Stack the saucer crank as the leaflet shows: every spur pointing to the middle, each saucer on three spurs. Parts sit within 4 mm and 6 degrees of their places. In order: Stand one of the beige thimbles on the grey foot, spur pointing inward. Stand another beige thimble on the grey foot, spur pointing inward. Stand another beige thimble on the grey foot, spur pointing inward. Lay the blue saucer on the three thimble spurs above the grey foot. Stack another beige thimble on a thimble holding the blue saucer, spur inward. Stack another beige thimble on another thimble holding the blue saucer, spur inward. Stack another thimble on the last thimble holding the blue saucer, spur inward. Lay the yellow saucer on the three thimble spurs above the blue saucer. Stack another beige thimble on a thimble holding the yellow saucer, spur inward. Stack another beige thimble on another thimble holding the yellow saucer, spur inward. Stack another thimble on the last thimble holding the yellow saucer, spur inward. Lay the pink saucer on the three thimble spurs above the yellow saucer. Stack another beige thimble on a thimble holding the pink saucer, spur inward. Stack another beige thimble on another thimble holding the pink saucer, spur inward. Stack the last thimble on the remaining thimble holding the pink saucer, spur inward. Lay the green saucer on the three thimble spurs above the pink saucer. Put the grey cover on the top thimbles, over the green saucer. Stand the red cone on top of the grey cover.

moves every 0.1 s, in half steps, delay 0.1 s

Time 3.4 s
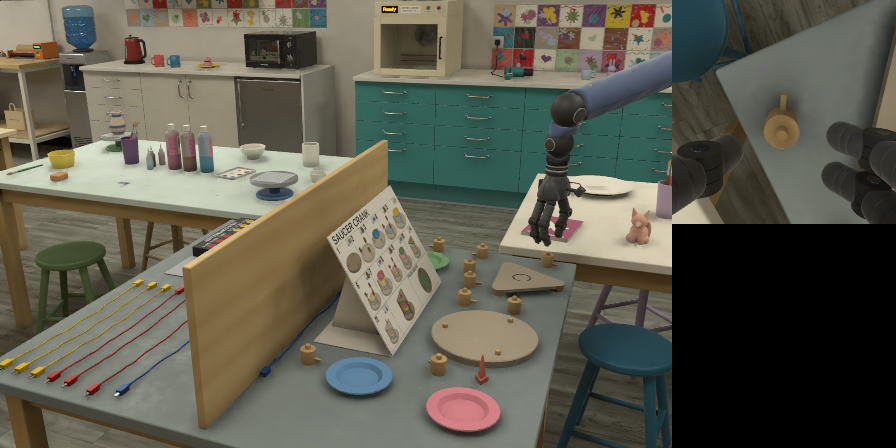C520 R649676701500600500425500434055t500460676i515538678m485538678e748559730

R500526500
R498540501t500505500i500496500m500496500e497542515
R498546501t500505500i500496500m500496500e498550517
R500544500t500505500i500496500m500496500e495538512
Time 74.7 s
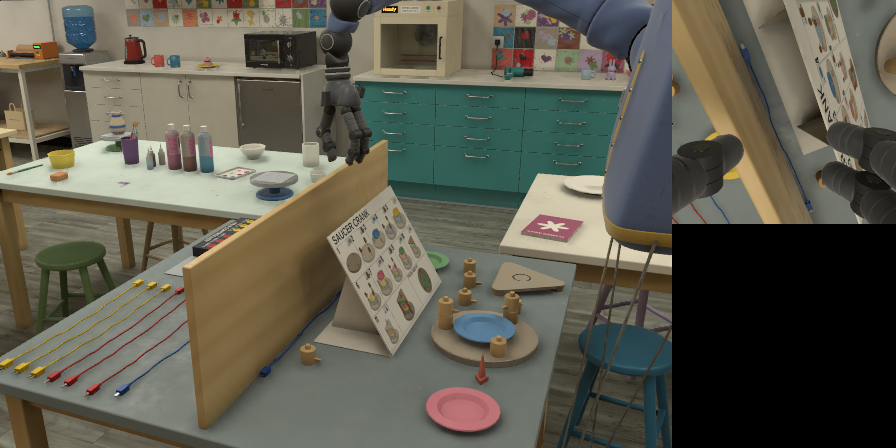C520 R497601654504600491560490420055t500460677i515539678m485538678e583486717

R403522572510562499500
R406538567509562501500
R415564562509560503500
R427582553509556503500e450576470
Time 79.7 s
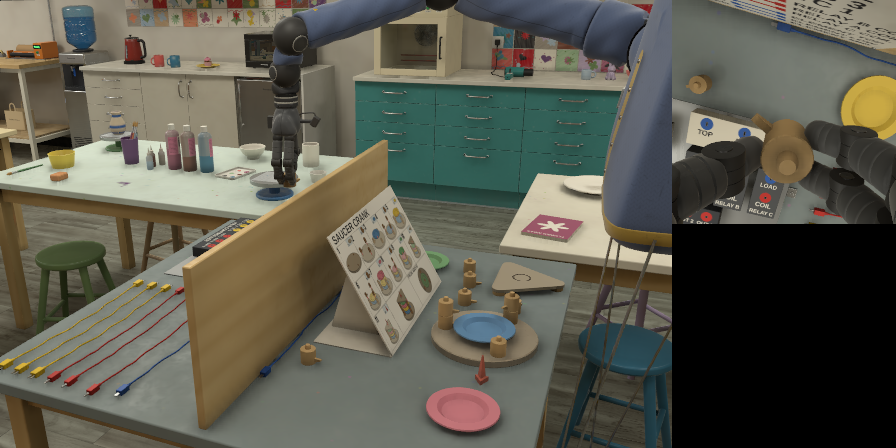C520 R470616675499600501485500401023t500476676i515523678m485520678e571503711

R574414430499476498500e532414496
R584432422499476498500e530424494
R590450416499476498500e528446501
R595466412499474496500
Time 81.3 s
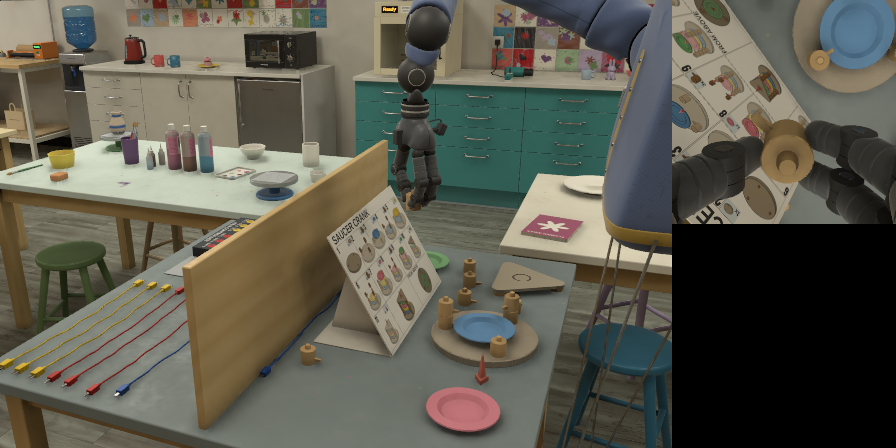C520 R542618607499600501549501413023t500476676i515523678m485520678e573486702

R577578426499480498500
R576580429497482499500e450560436
R576582429498482501500e450562430
R574582431500482500500e450566426
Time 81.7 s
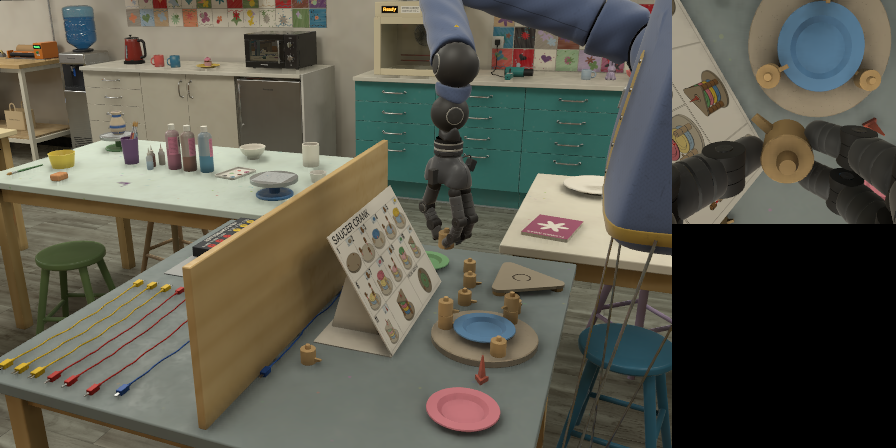C520 R560638590500600500563501422023t500476676i515523678m485520678e558500683

R572584432500484500500e452574419
R571584433500484500500e456578418
R565584436497484499500e465580419
R560582445497486499500e472582427
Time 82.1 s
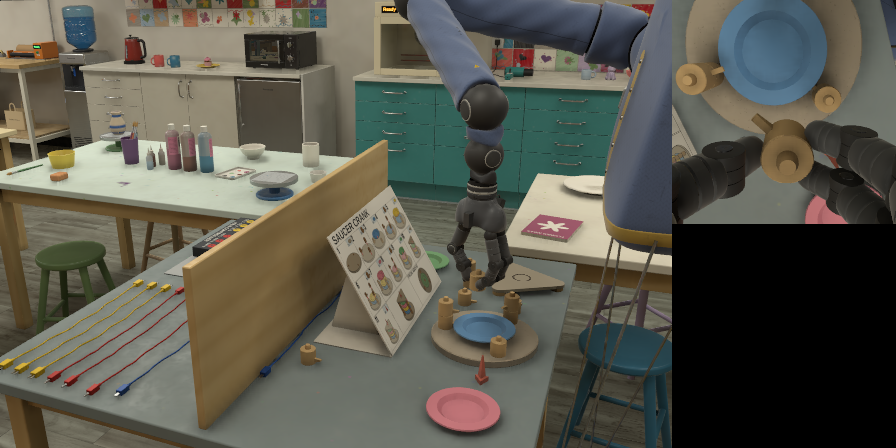C520 R575657576500600501572500430023t500476676i515523678m485520678e549516664

R542566461498490501500e480584458
R524546477500494500500e488570483
R511524488
hold
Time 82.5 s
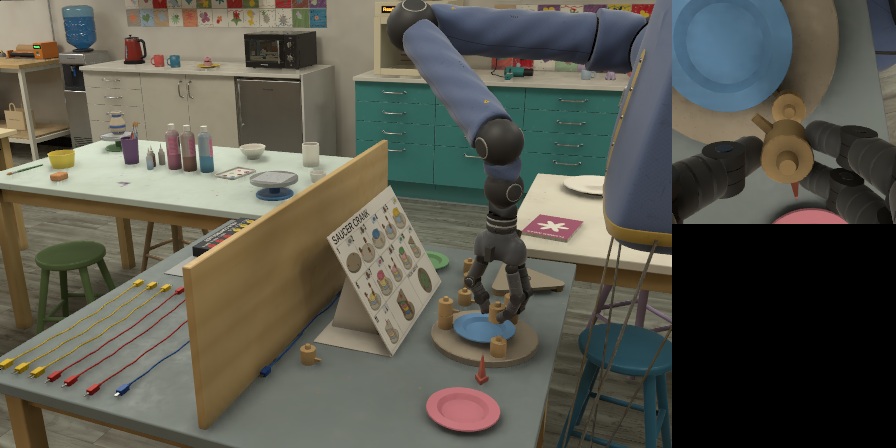C520 R581669570500600500575500434023t500476676i515523678m485520678e545530656

hold
hold
R508516506
R512534511
R511538509
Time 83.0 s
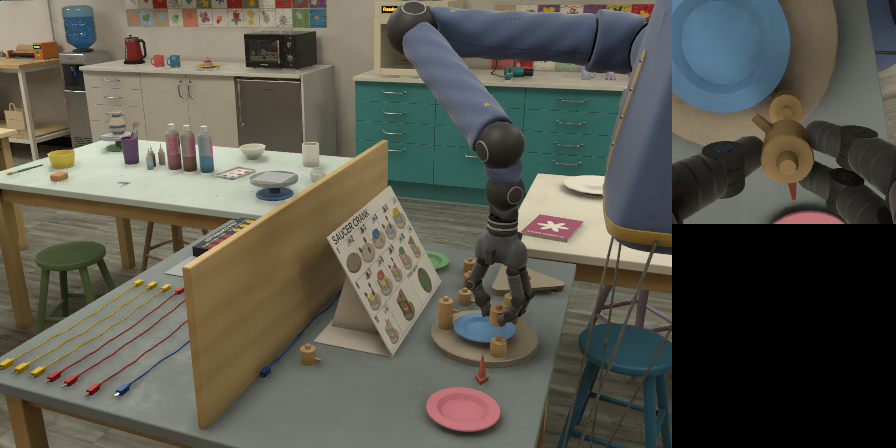C520 R582671571500600500575500434023t500476676i515523678m485520678e545533657

R508532504
R504526501
R502520499
R501516497
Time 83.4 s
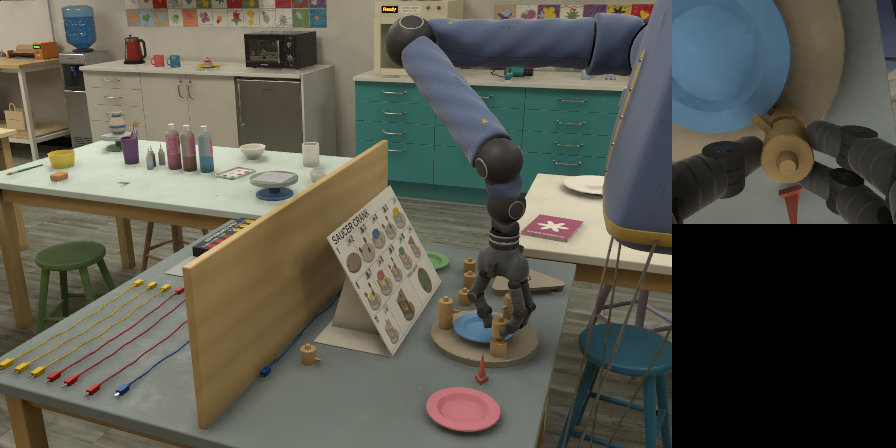C520 R583678572500600500575500434023t500476676i515523678m485520678e545539657

R501512497
hold
hold
Rt500508497i500493498m500493498
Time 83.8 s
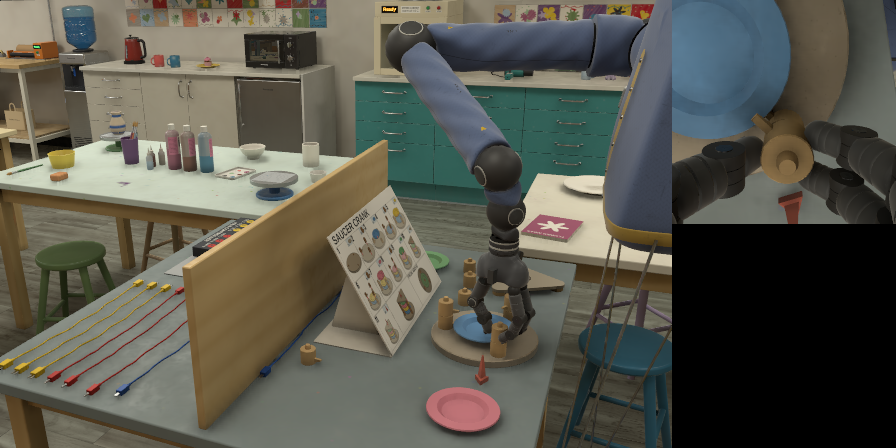C520 R583680572500600500575500434023t500476676i515523678m485520678e545541657

Rt500503499i500498499m500498499
R501496497t500499500i500501500m500501500
Rt500498500i500502500m500502500
R501496497t500497500i500503500m500503500
R501492497t500496500i500504500m500504500
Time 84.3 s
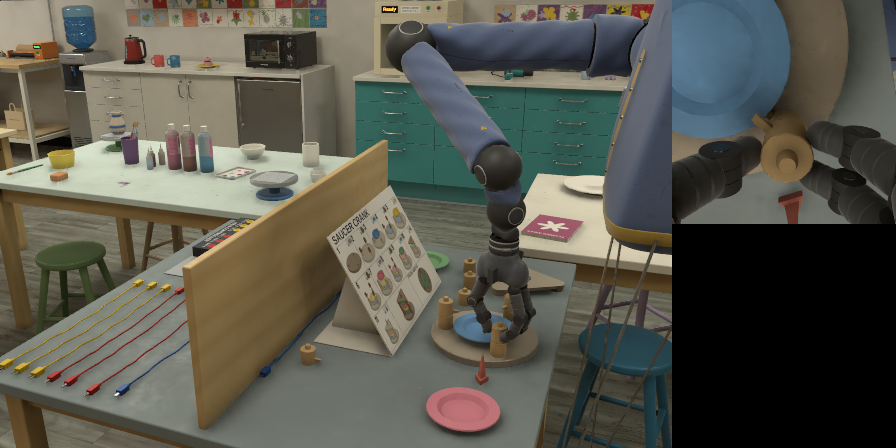C520 R583680572500600500575500434028t500473676i515525678m485522678e545540657

R501478497t500489500i500512500m500514500
R500460500500498500500t500481500i500519500m500521500
R490436503500496500500t500476500i500524500m500526500e506440519
R478420509500492500500t500474500i500526500m500527500
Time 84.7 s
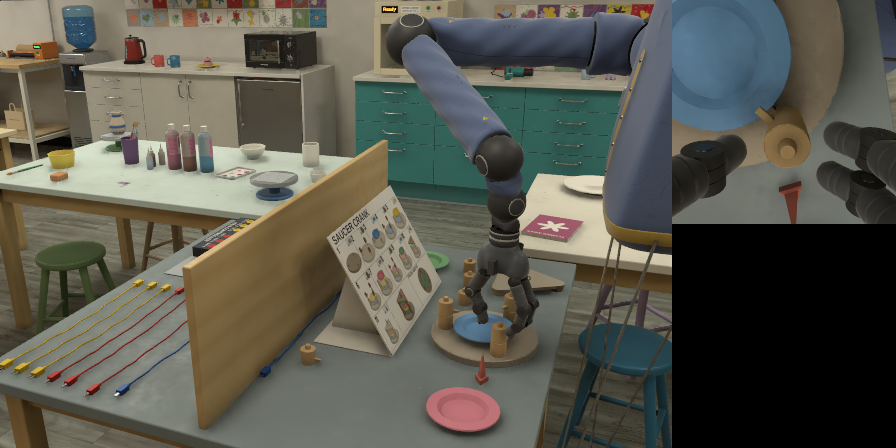C520 R583672573500600500576500435066t500455677i515544678m485543679e546533658

R454410519500484500500t500474500i500527500m500527500
R433406528500476500500t500473500i500525500m500526500
R421410534500470500500t500473499i500522500m500524499e531410570
R416416538502468499500t500481500i500517500m500518500
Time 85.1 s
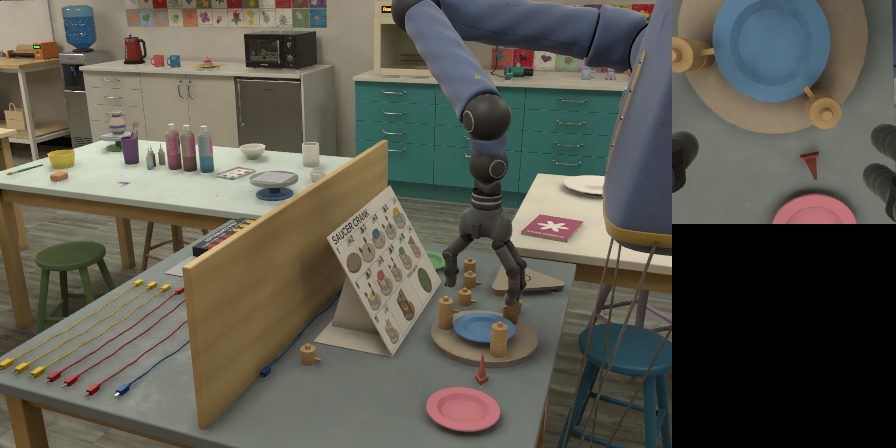C520 R572655577500600500584500446126t500424677i515573679m485573679e549519667

R409420538502468499500t500492501i500511500m500511500
R407424537500466500500t500496500i500508499m500507499
R407426539500466500500t500496499e537436549
R406426539501466502500t500497499i500502500e536438539
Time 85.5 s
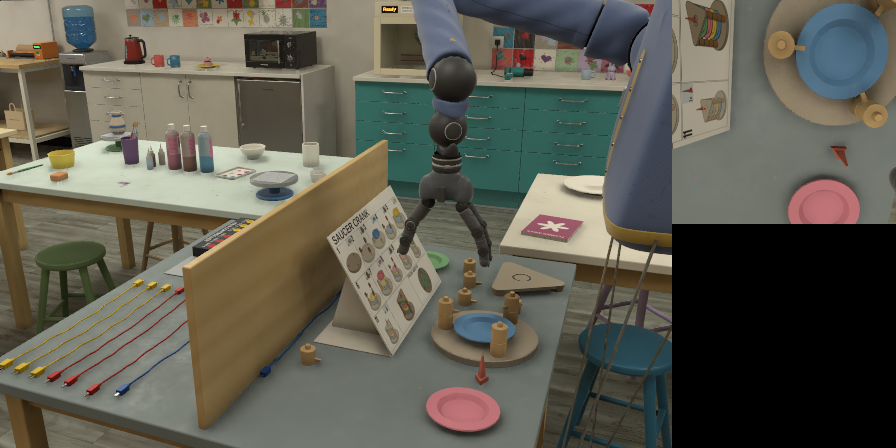C520 R550636587500600500596499472152t500409677i515590678m485589678e558499682

R404428540501466502500t500499500e533446531
R404432540502464499500m500501500e530448520
R402434541502464499500e526454515
R402434541501466502500e524458509
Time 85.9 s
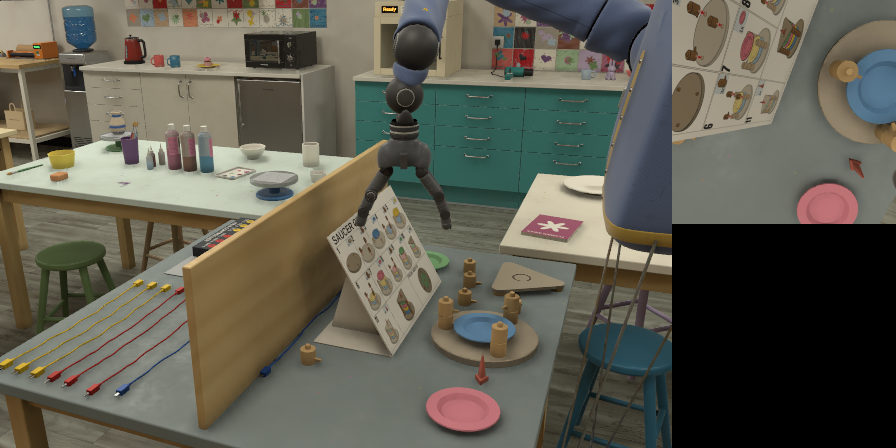C520 R529621597501600500600499498152t500408677i515590678m485591678e565487687

R402436541501468502500e522458503
R402436541501466502500e517462494
R400436541501466502500e512466486
R398438542501468502500e508470479
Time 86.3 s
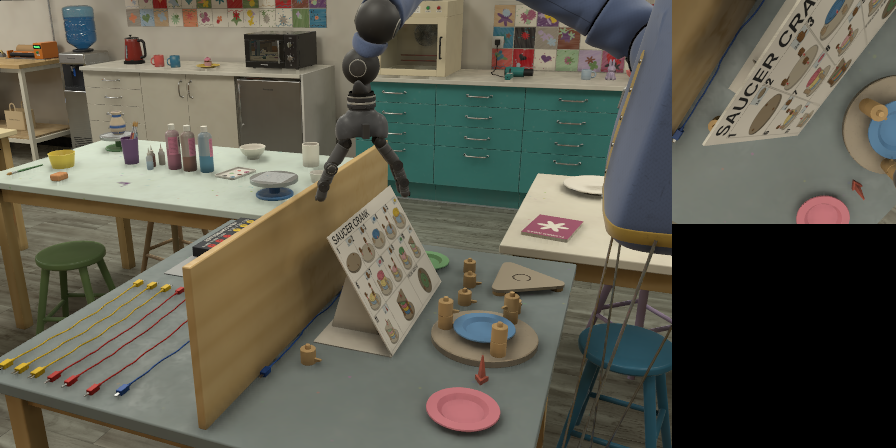C520 R507607607500600500597500523152t500408677i515590678m485591678e569478686

R400442541501470502500e503474470
R396444542501472502500e499478465
R397450544501476502500
R395456545501478502500
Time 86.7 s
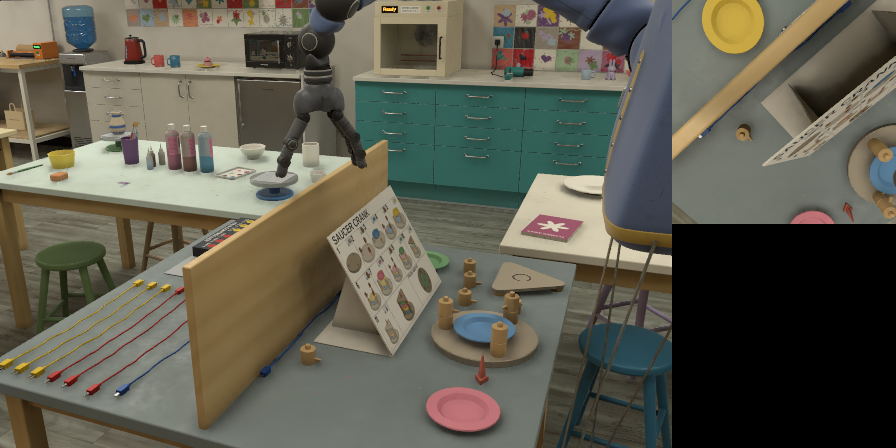C520 R484596617501600499590500543152t500408677i515590678m485591678e570473679

R394470543503484501500
R400486541503490501500
R416512534
R432536529
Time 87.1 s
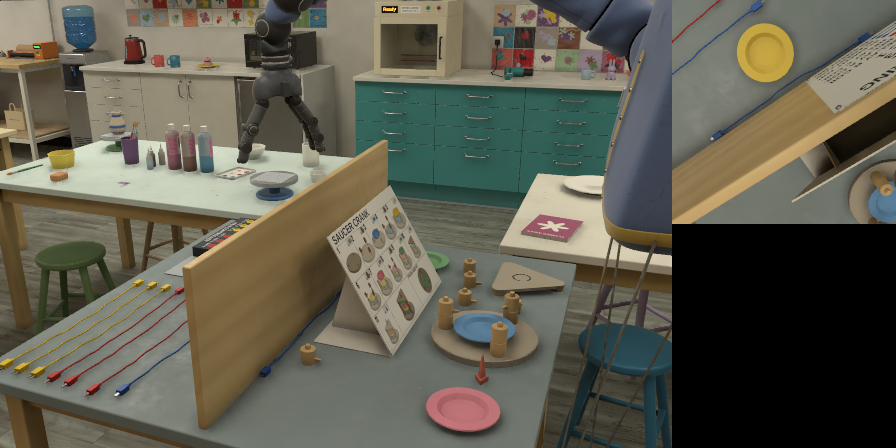C520 R463593626501600500586499551152t500408677i515590678m485591678e564477668

R444568522
R455592517e456592489
R471614509e459602503
R483624506
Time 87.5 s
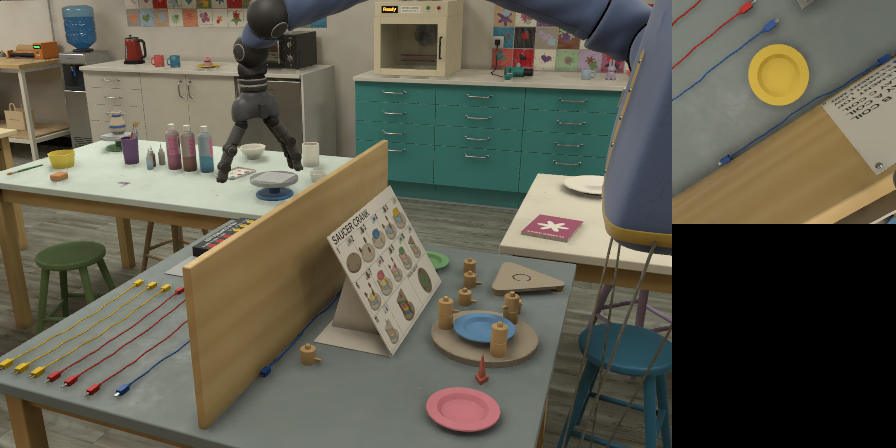C520 R453611631501600500586499551152t500408677i515590678m485591678e556493665

R494628500501500502500e468608512
R501628496e473608515
R505630496
R503628497
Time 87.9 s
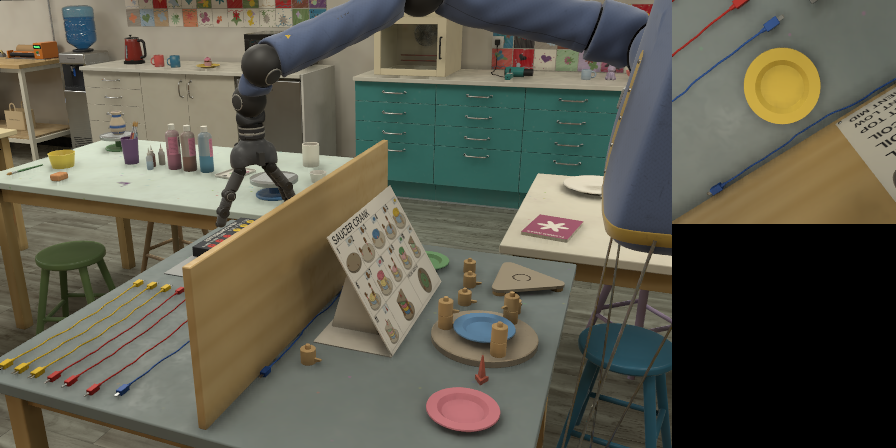C520 R451638632501600500586499551152t500408677i515590678m485591678e550513667

R503626495e481612500
R503624495e484614497
R504622499
R503612497
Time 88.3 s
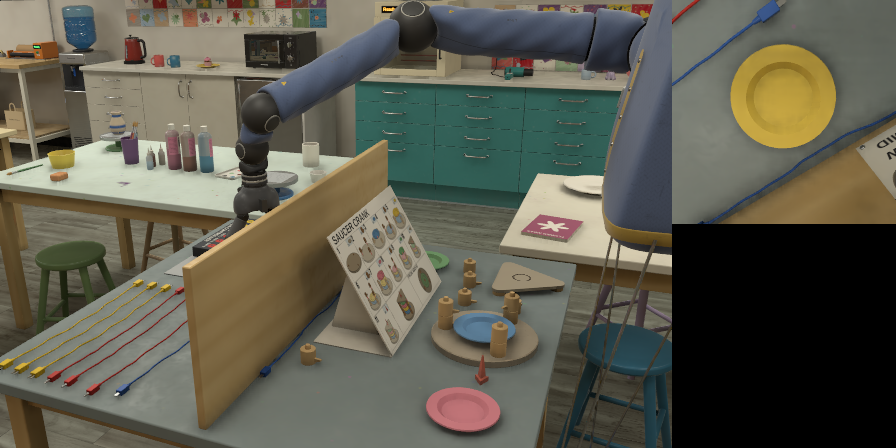C520 R452666632501600500586499551152t500408677i515590678m485591678e547535666

R501582496e495580485
R503556495e497572490
R504526499e503548495
Re501518489
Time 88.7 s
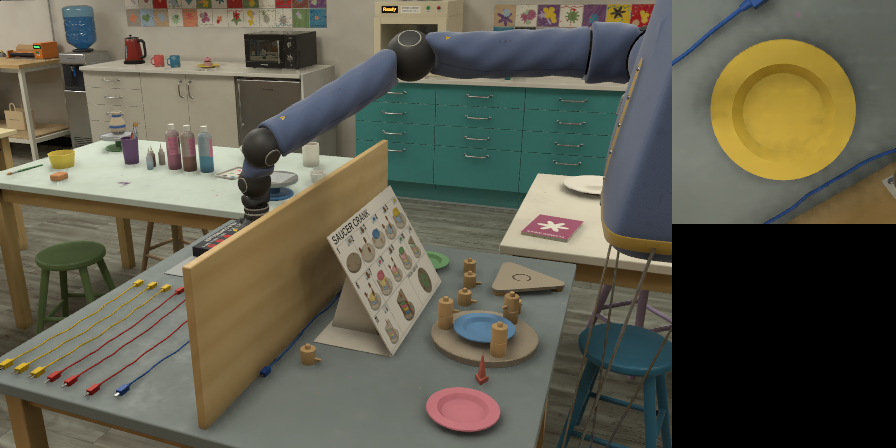C520 R451680632501600500586499551152t500408677i515590678m485591678e546547665

hold
hold
hold
hold
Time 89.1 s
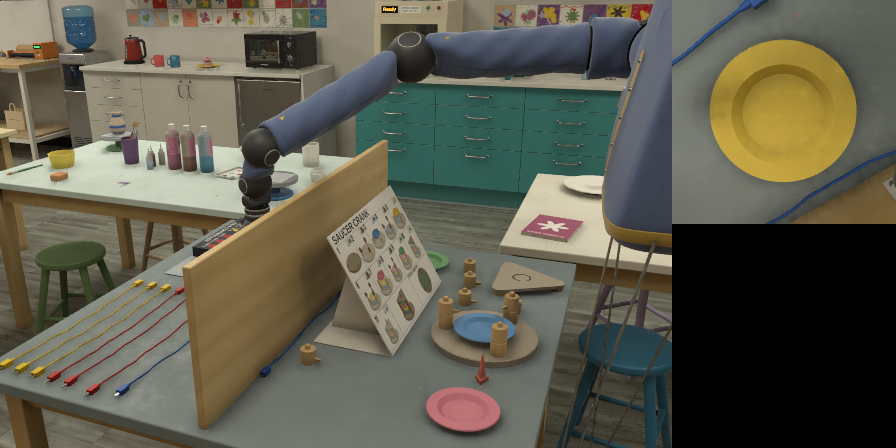C520 R451680632500600500586500551152t500408677i515590678m485591678e546547665

R497526503t500505500i500495500m500494500
R494552508
R496560506i500496500m500495500
R496548506t500503500i500496500m500495500
